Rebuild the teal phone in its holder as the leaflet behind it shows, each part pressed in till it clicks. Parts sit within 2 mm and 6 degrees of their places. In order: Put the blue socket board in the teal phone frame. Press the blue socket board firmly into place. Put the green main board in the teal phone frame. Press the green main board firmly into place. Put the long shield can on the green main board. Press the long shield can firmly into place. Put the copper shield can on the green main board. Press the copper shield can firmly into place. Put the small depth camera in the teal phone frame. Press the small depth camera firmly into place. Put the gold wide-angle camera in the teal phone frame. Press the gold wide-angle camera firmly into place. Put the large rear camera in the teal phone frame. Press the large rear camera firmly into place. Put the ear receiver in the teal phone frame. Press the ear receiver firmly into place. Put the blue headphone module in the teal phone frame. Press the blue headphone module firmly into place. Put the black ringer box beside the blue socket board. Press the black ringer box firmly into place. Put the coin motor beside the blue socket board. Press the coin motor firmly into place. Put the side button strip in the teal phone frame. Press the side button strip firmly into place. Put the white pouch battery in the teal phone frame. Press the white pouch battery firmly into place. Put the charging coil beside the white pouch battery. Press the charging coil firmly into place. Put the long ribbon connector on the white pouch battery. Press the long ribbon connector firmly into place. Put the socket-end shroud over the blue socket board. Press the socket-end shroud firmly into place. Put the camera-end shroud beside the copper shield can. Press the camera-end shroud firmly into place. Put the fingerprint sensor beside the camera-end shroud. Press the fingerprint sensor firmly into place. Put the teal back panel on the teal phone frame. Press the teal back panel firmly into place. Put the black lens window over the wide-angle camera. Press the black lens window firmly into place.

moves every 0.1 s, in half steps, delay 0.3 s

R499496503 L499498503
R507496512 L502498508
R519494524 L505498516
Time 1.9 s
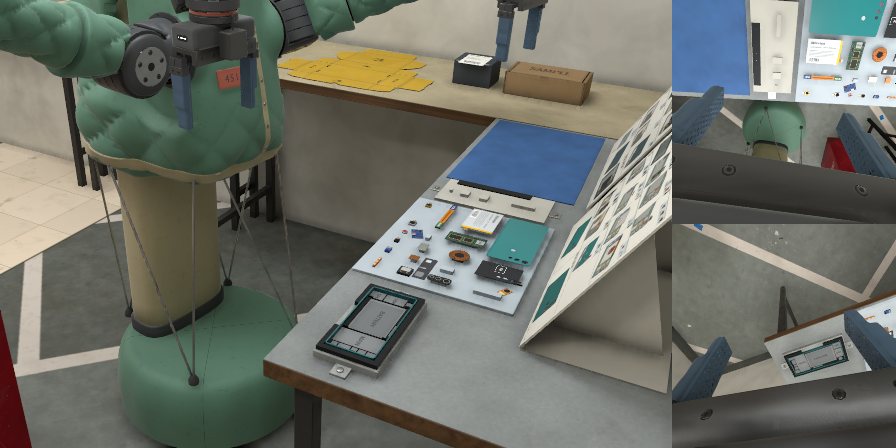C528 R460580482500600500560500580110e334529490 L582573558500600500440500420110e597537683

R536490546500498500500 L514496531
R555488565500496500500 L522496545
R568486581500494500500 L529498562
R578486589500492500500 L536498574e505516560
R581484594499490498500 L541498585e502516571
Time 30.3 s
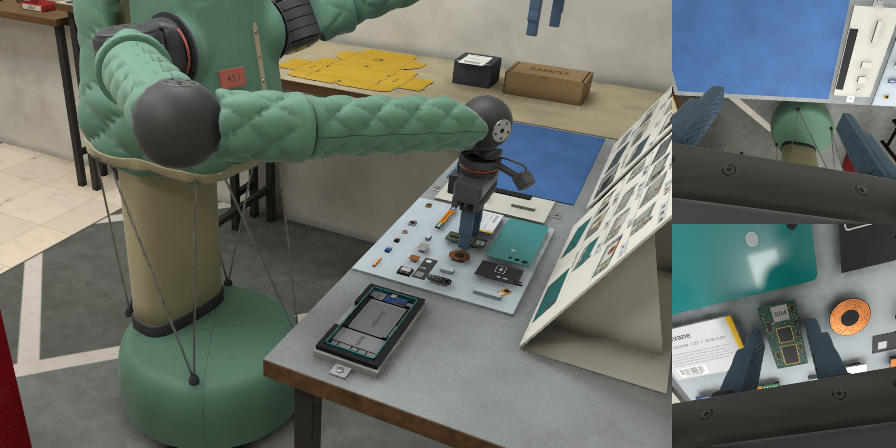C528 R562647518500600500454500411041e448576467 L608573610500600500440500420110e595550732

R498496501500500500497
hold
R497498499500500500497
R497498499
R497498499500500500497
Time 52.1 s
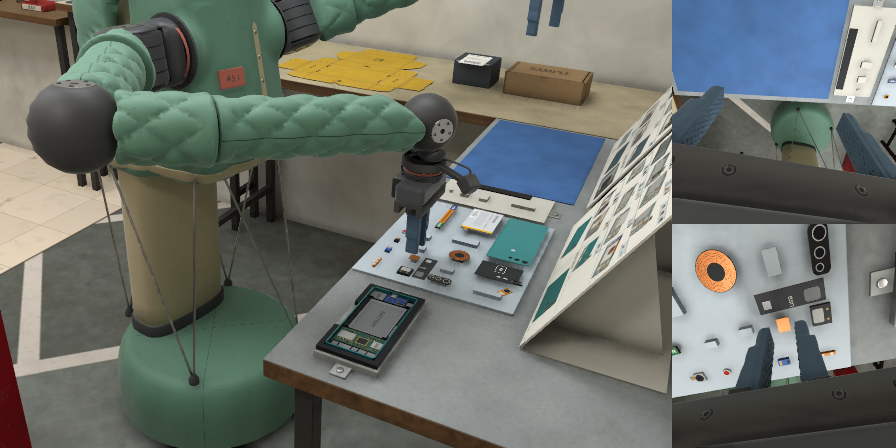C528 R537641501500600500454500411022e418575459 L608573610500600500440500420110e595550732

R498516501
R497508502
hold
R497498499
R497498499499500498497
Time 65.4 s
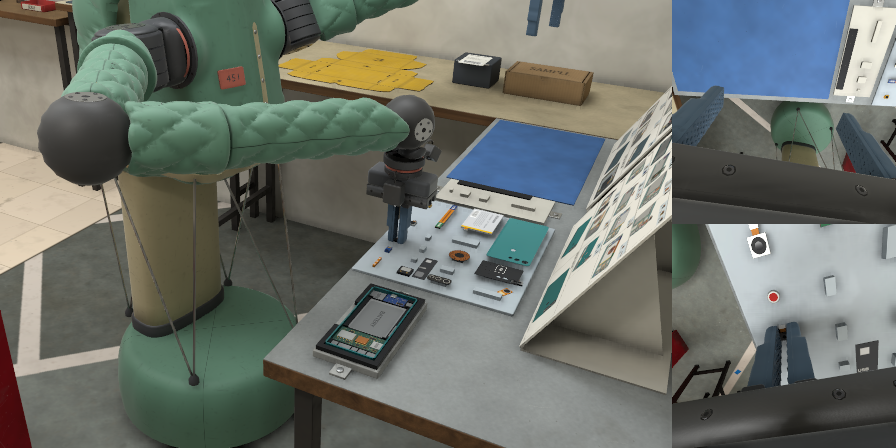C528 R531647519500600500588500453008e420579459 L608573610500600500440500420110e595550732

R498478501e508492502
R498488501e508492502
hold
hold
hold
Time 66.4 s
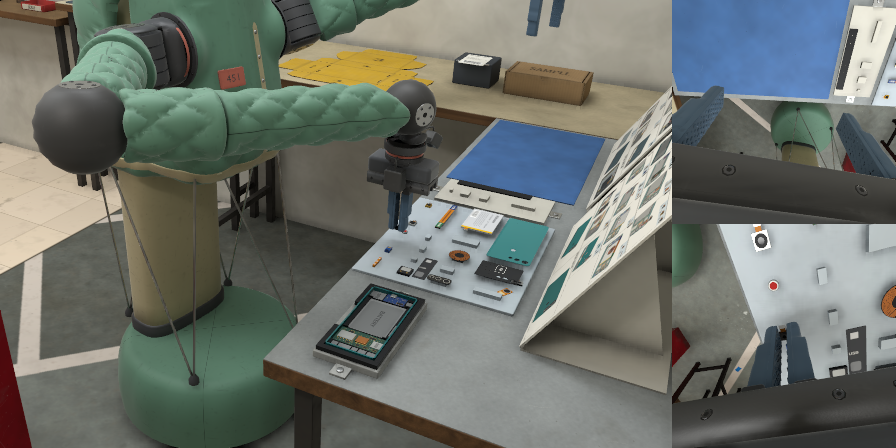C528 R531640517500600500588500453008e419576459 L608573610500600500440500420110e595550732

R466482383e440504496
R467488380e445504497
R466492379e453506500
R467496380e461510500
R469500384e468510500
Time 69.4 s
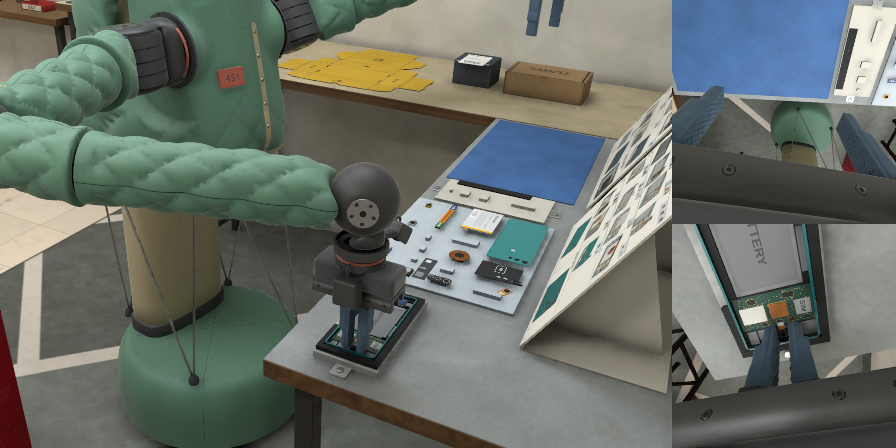C528 R510644438499600500589500454011e385582458 L608573610500600500440500420110e595550731

hold
hold
hold
hold
R500498504
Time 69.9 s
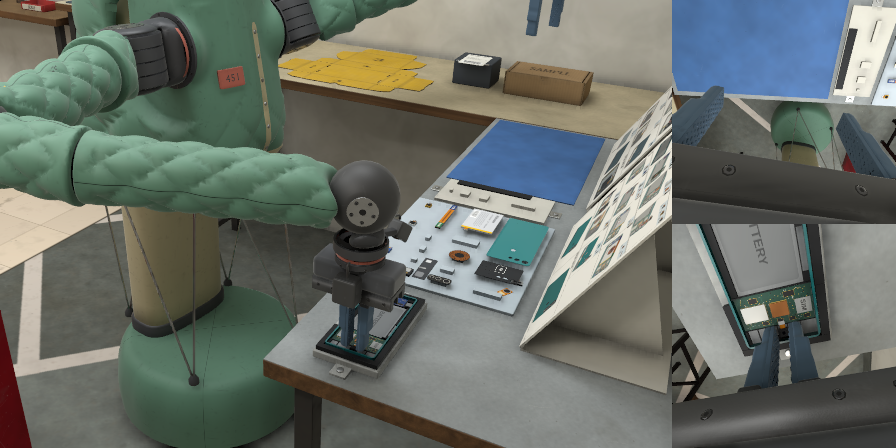C528 R510643438499600500589500454012e385581458 L608573610500600500440500420110e595550732

R501496506
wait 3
R497496499500498500488
R497496499500494500500
hold
hold
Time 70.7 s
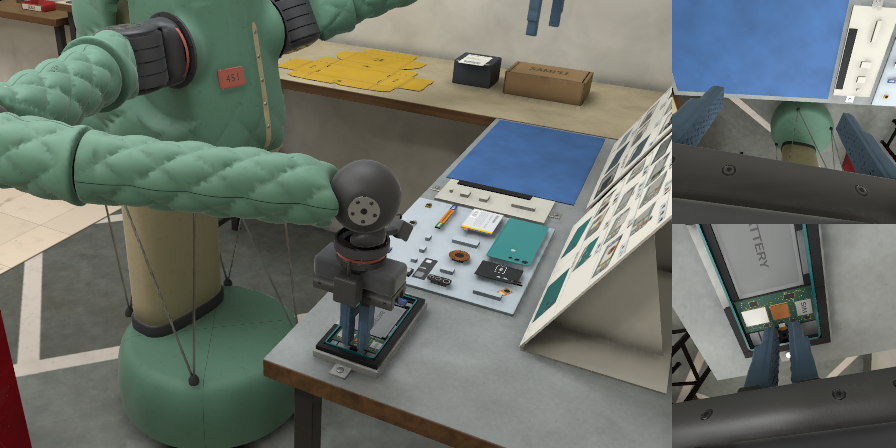C528 R510643438499600500589501454012e385581458 L608573610500600500440500420110e595550732

R498498501
R498502501
R499502503
R499500503
R500500504499502498500
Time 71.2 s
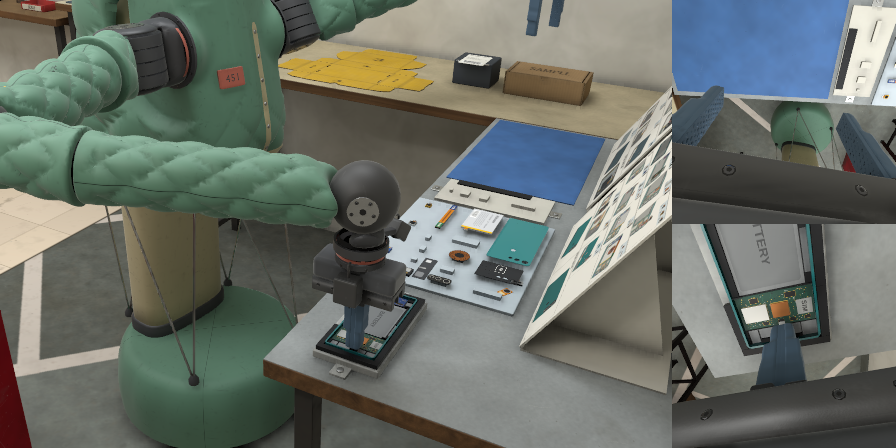C528 R510644438499600500590501456000e385581458 L608573610500600500440500420110e595550732

R501500506499504498500
R500500507500506500500
R500500507
R501496506
R501492506502500499512
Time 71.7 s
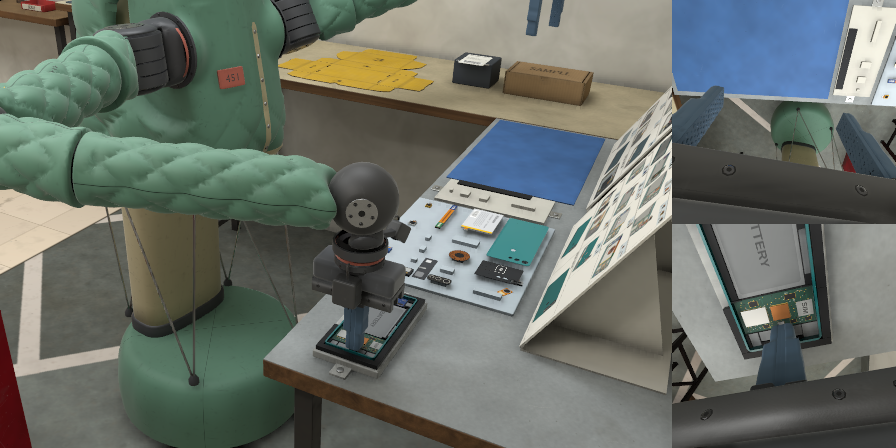C528 R510644438500600500589500455000e384582458 L608573610500600500440500420110e595550732

R498492501
R498492497500500500500
hold
hold
hold
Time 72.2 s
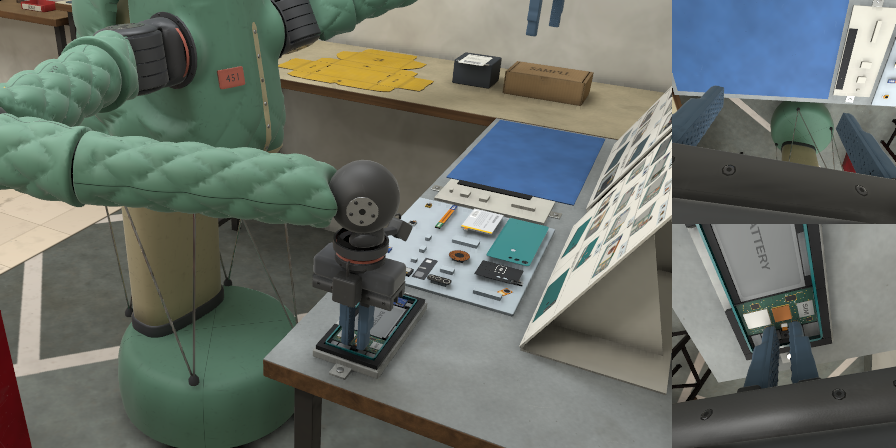C528 R510644438500600500588500453012e384582458 L608573610500600500440500420110e595550732

R499496503500510500488
R500498504500518500500
R500498504500514500500
hold
R498498501
R498502501
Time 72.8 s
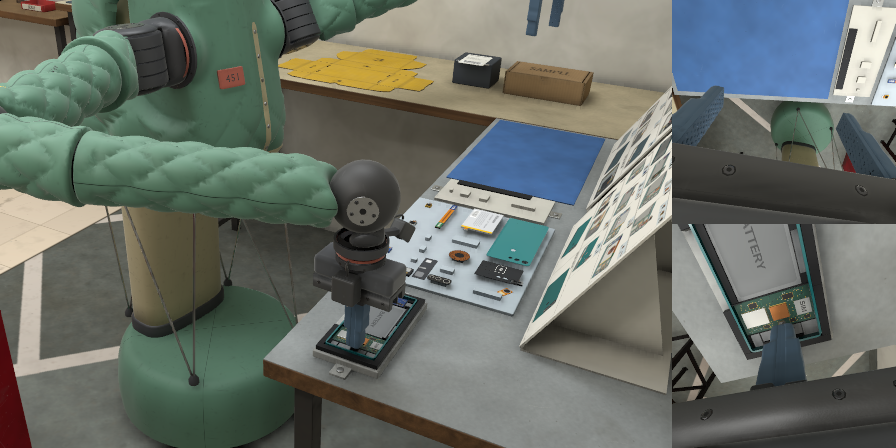C528 R510643438500600500585500448000e385582458 L608573610500600500440500420110e595550732

R499502503
R499500503
R499500503500492500500
R499500503500484500500
R501500502500484500500
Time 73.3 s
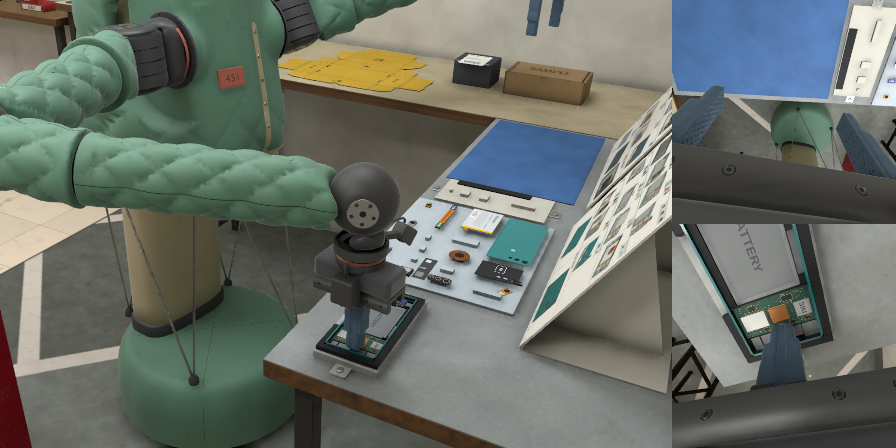C528 R510644438500600500584500446000e385582458 L608573610500600500440500420110e595550732

R501498502500488500500
R499496503e513496499
R498492501500498500512
R498490501500502500500
R498490501
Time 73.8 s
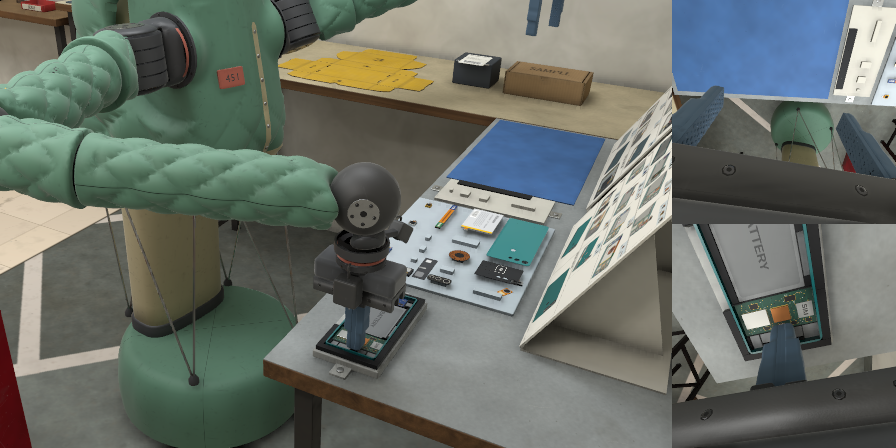C528 R510644438500600500589500454000e385582458 L608573610500600500440500420110e595550731

hold
hold
hold
R499498503499500498488
hold
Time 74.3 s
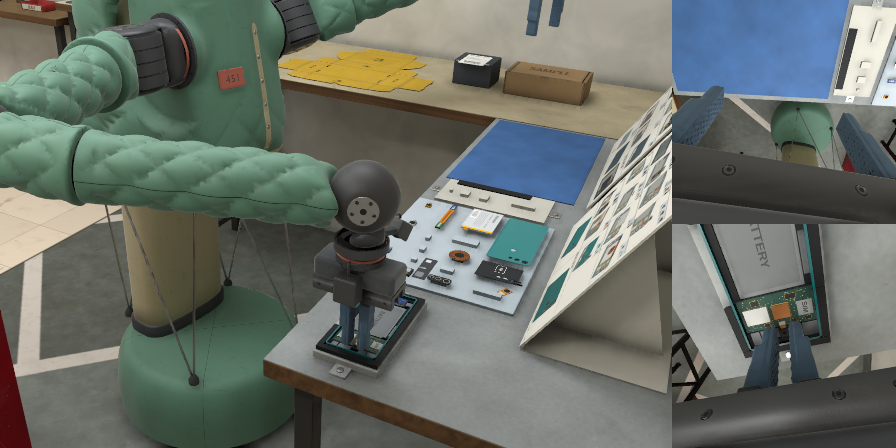C528 R510643438500600500589500454012e385581458 L608573610500600500440500420110e595550732

R499502503
R499504503
hold
R499500503
hold
hold
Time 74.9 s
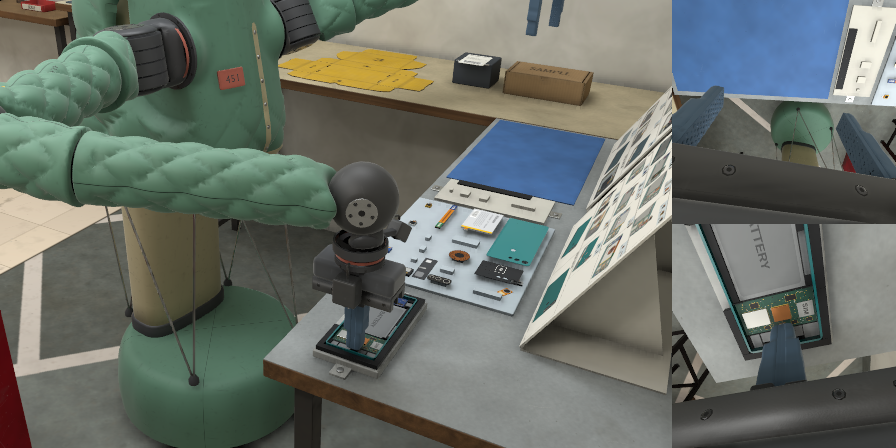C528 R510644438500600500589500454000e384582458 L608573610500600500440500420110e595550731

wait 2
R499504503
R499508503
R499514503
R498518501
hold
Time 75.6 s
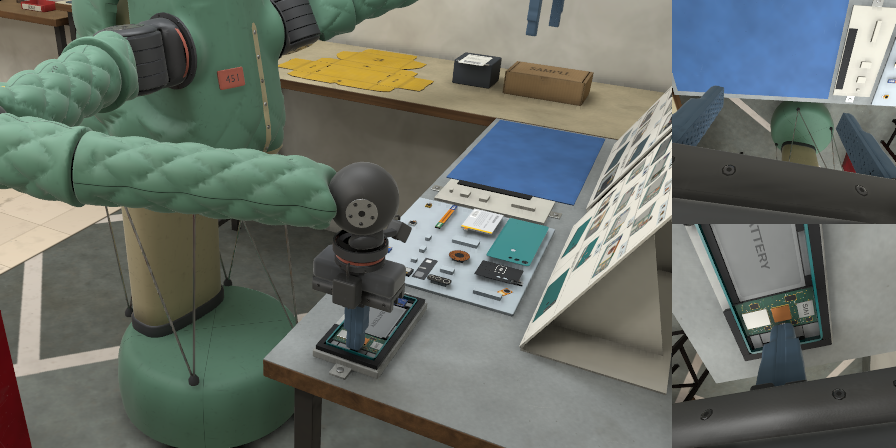C528 R510644438501600500589499454000e384582458 L608573610500600500440500420110e595550731

R499516503501500502500
hold
hold
R501498506500500500520
R503480517
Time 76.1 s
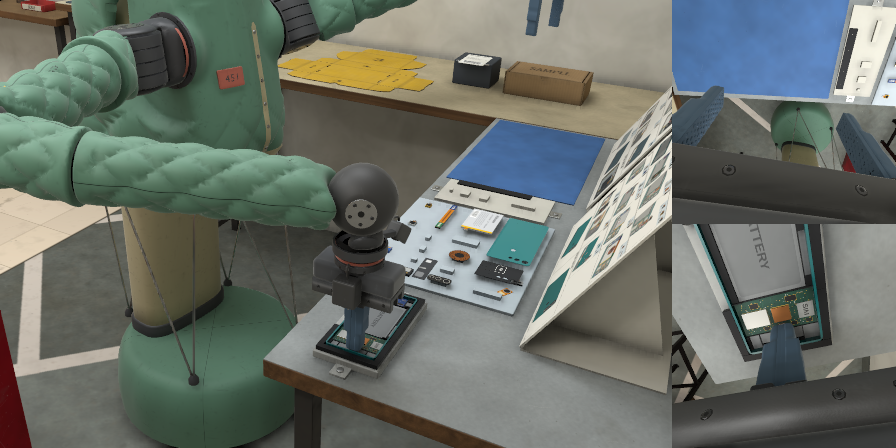C528 R510645438500600500589499454000e385582458 L608573610500600500440500420110e595550731

R517464553
R527454589e531484498
R535460611500498500500e547480498
R540468623e552484497
R543480628e563492498
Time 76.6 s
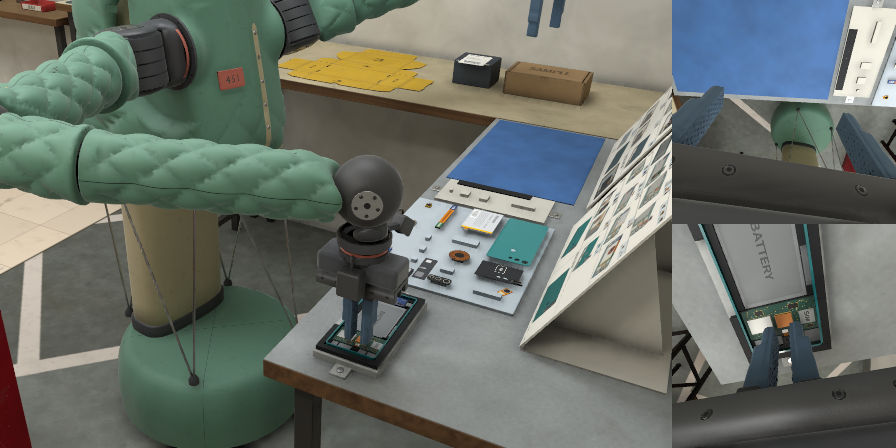C528 R512642443500600500589500454020e386581458 L608573609500600500440500420110e595550731

R543484628e569490499
R541488625e573488501
R540490623
R543492628
R542494626
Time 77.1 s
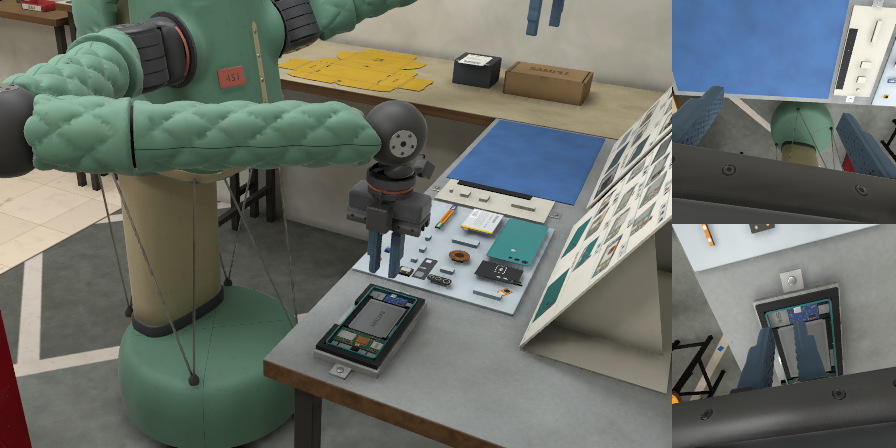C528 R522635474500600499589500455020e397576458 L608573610500600500440500420110e595550732

R541498625502498499500e595492512
R540502627e600490516
R539502626e602494519
R540506623e607500525
R541510625e609502528
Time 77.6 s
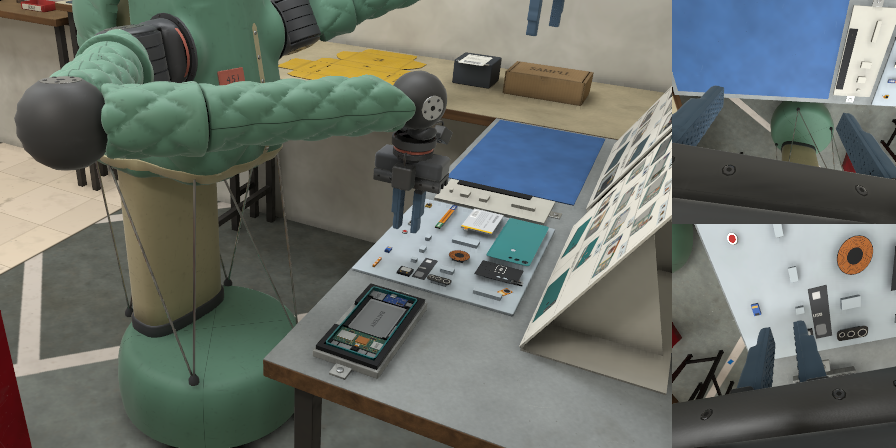C528 R534634507500600500589500455020e417573459 L608573610500600500440500420110e595550731

R538514619e607508532
R533514604e596506534
R526516587
R519518563
R511518542
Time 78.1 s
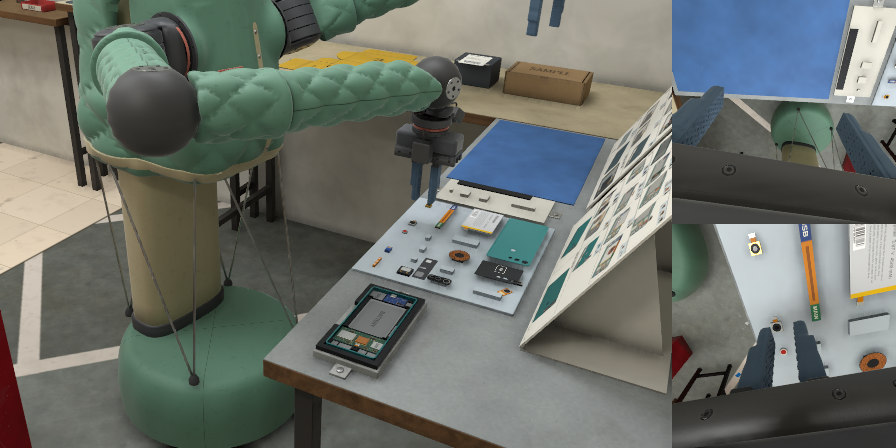C528 R545636540500600500589500455020e443571466 L608573610500600500440500420110e595550732

R503510521
R499502505
hold
hold
hold
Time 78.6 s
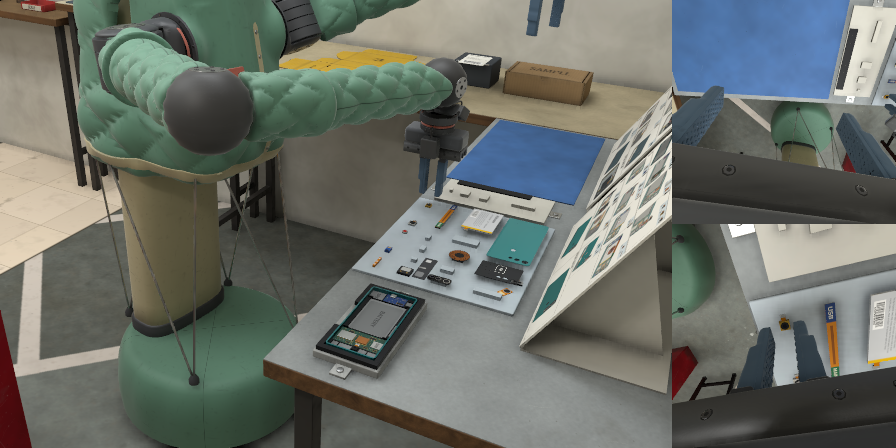C528 R550641555500600500589500455020e457573471 L608573610500600500440500420110e595550731

hold
R498498497
hold
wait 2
R496508500500502500500
R496518500500504500500
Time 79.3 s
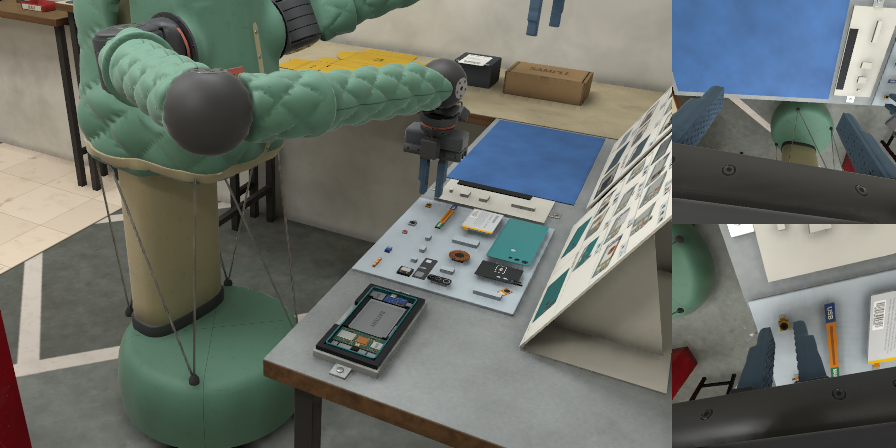C528 R550641555500600500590500455020e457573471 L608573610500600500440500420110e595550731

R497522499
R498518501
R498514501
R497510499
R497504499
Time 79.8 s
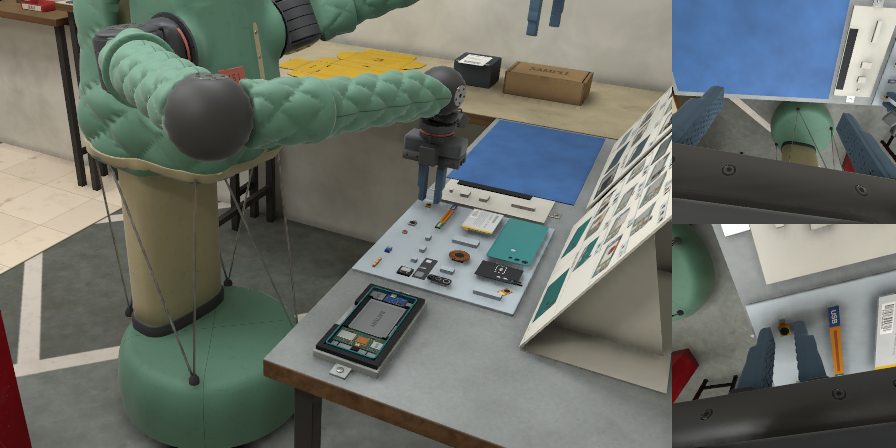C528 R550645555500600500589500454020e457575471 L608573610500600500440500420110e595550731

hold
R498496501500500500497
R497498499500500500496
R497498499
R497498499500500500497
hold
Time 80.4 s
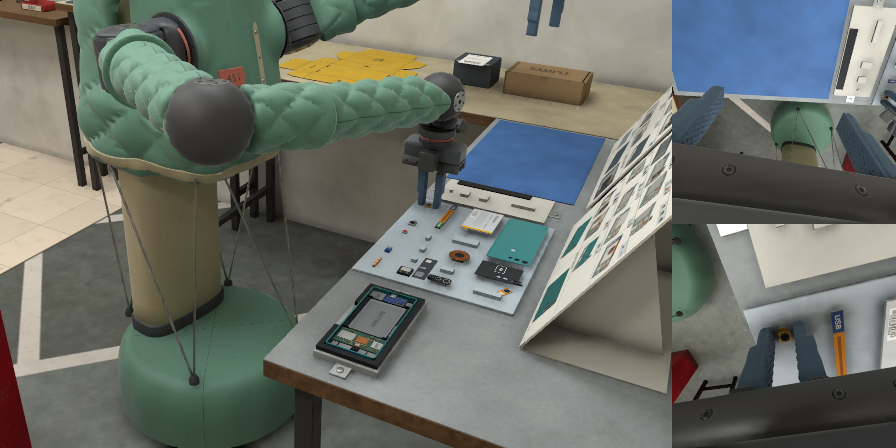C528 R550647555500600500589500454020e457576471 L608573610500600500440500420110e595550731

R498496501500500500497
hold
R497496499500500500497
R497498499
hold
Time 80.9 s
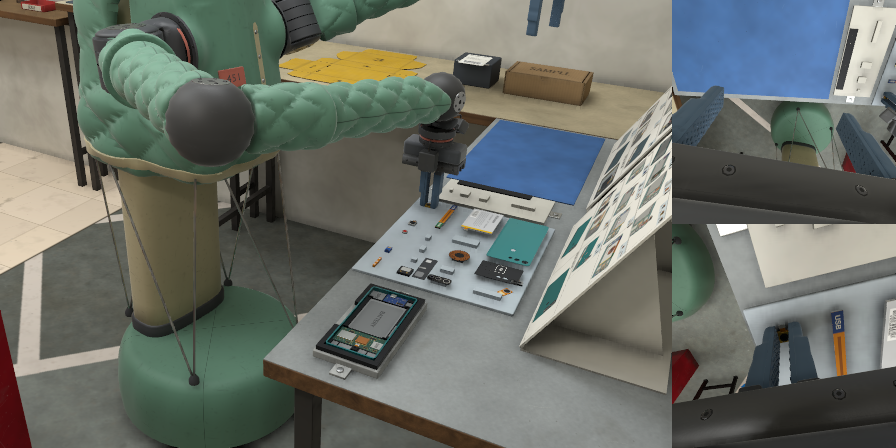C528 R550648555500600500589500454011e457576471 L608573610500600500440500420110e595550731

hold
R497492499
R497486499
R497478499
R498476501
R498474501
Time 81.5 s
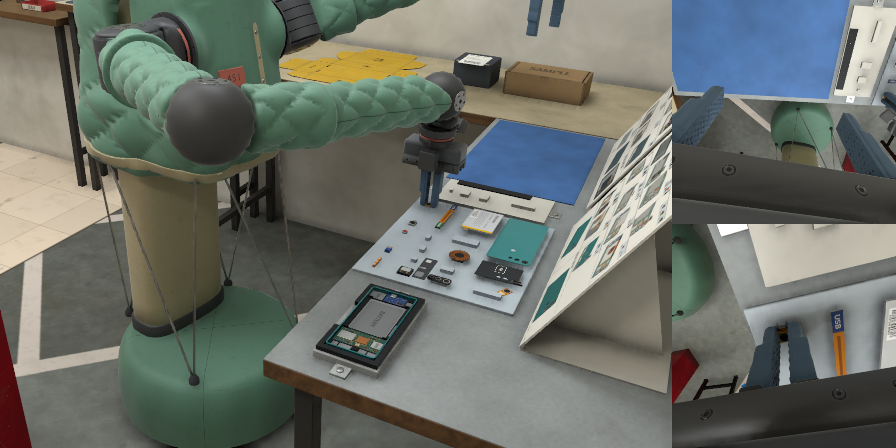C528 R550647555500600500589500454010e457576471 L608573610500600500440500420110e595550731

R497478499
R497486499
hold
hold
hold
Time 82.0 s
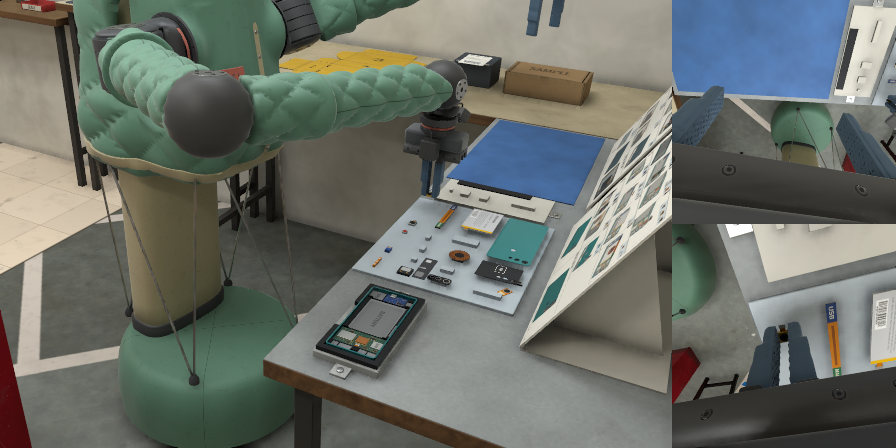C528 R550642555500600500589500454010e457574471 L608573610500600500440500420110e595550731

R493488483
R486480464e476492491
R477476437
R470476413
R465478393
R462482383
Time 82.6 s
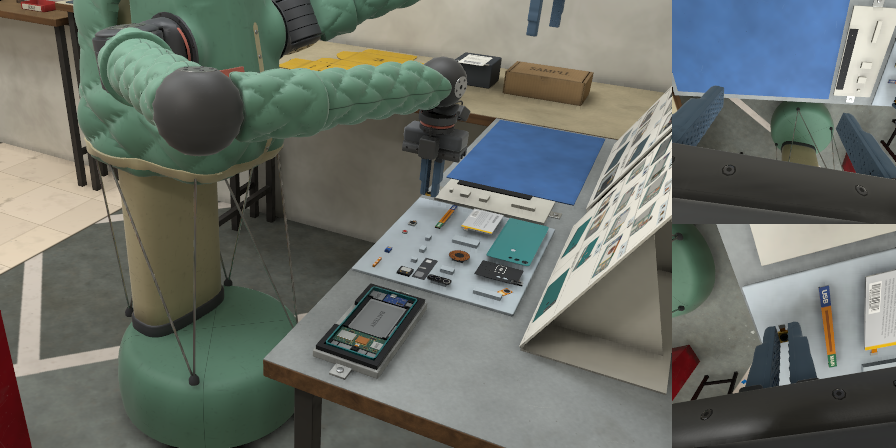C528 R548639550500600500589500454010e454572470 L608573610500600500440500420110e595550731

R461486382e413506474
R462488383e415506478
R461490382e417508481
R462494383e425510486
R461496379
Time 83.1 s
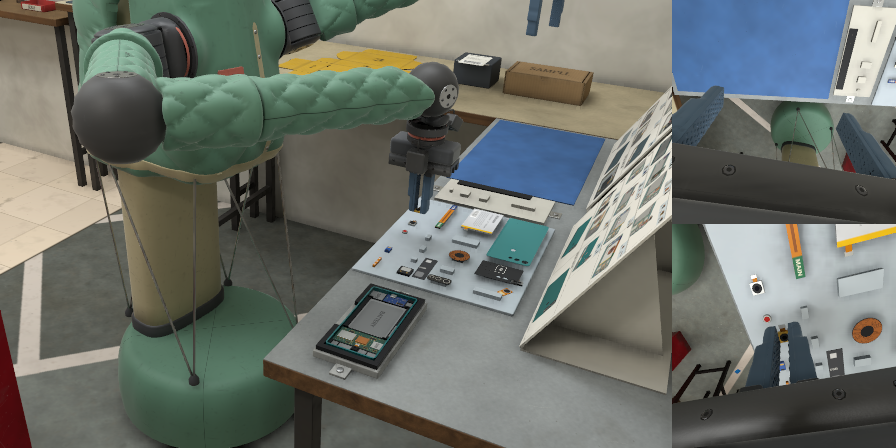C528 R539635521500600500589500454010e431573462 L608573610500600500440500420110e595550732

R461498382
R459498383
R460500380e444510496
R461502382e452508498
R462502383e462510499
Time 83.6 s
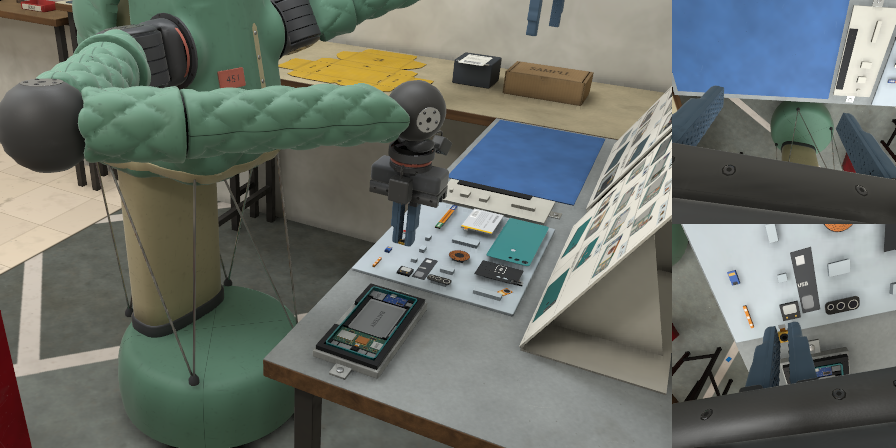C528 R529634490500600500589500454010e409575458 L608573610500600500440500420110e595550732

R463506385e469514499
R463508385e472512500
R463512394
R470512409
R477514430
